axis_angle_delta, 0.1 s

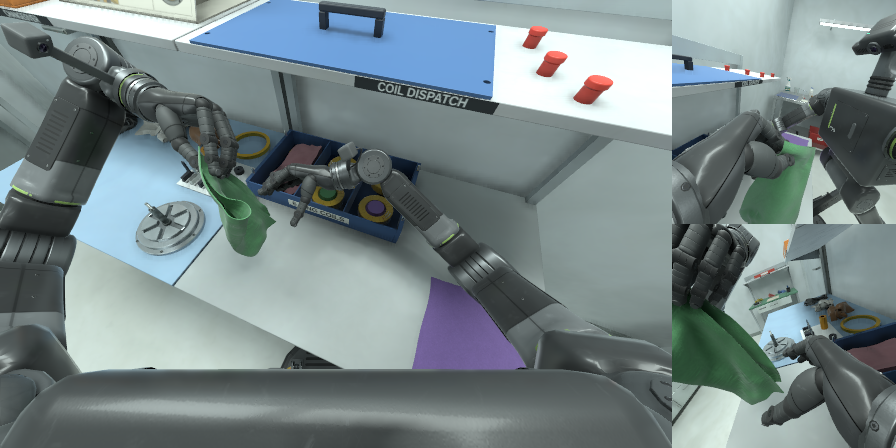R 391 128 185, -55 66 -51, 70 70 13, 93, tips 15 -8 124, 21 98 126, 4 102 125, -12 103 122, -28 101 104. L 325 177 352, -74 -37 -56, -22 92 -32, 0, tips 16 -38 125, 22 -52 126, 4 -48 126, -12 -47 121, -28 -49 109. Base. Head 0 54. Camera 83 2 575, 55 0 -83, 0 -100 0

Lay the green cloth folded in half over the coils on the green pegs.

right position: 0.4 -0.5 0.5; gripper: 9.4; thumb: 0.0 -0.1 0.0; index: 0.0 0.4 -0.1; middle: 0.0 0.0 0.0; ring: 0.0 0.0 0.0; little: 0.0 0.0 0.0
left position: 0.0 0.0 0.0; gripper: 0.0; thumb: 0.9 -5.4 -3.9; index: -0.5 3.4 -2.0; middle: 0.2 1.6 -1.0; ring: 0.0 0.0 0.0; little: 0.0 0.0 0.0
base: 0.0 0.0 0.0
head: -0.1 0.0
